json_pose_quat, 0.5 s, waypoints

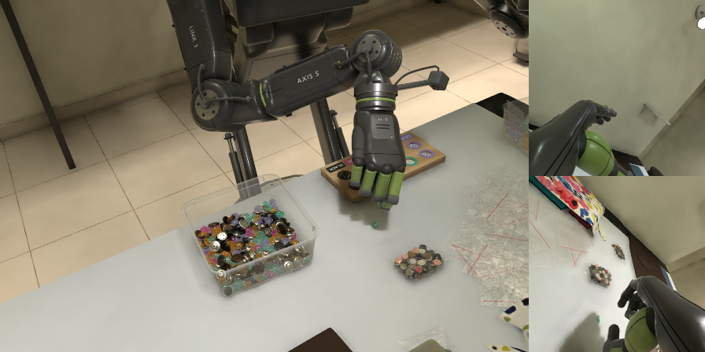R 514 -30 55, 4 -20 -98, 98 -18 7, 16, tips 17 25 106, 17 69 108, 6 43 74, -10 40 66, -22 39 59. L 544 133 390, 38 -92 -11, -91 -35 -22, 96, tips 15 12 123, 21 -106 124, 4 -106 125, -13 -107 122, -28 -104 102. Camera 1066 -311 602, -77 15 -62, 26 96 -9
{"right": {"position": [0.514, -0.030, 0.055], "rotation": [0.088, 0.766, 0.634, -0.049], "gripper": 0.016, "thumb": [0.017, 0.025, 0.106], "index": [0.017, 0.069, 0.108], "middle": [0.006, 0.043, 0.074], "ring": [-0.010, 0.040, 0.066], "little": [-0.022, 0.039, 0.059]}, "left": {"position": [0.544, 0.133, 0.390], "rotation": [0.306, 0.570, -0.482, 0.591], "gripper": 0.096, "thumb": [0.015, 0.012, 0.123], "index": [0.021, -0.106, 0.124], "middle": [0.004, -0.106, 0.125], "ring": [-0.013, -0.107, 0.122], "little": [-0.028, -0.104, 0.102]}}

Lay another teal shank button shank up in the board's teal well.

{"right": {"position": [0.516, -0.035, 0.048], "rotation": [0.149, 0.683, 0.710, -0.088], "gripper": 0.009, "thumb": [0.017, 0.031, 0.104], "index": [0.019, 0.060, 0.105], "middle": [0.006, 0.043, 0.073], "ring": [-0.010, 0.040, 0.065], "little": [-0.021, 0.040, 0.058]}, "left": {"position": [0.544, 0.133, 0.389]}}
